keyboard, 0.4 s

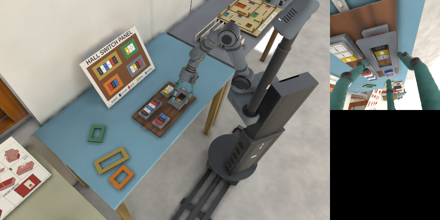R 93 1185 909, -34 84 -42, 94 27 -23, 97. Base. Camera 2219, 1 82 57, 100 -1 0

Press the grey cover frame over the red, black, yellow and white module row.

> d7 f3 w10 x11
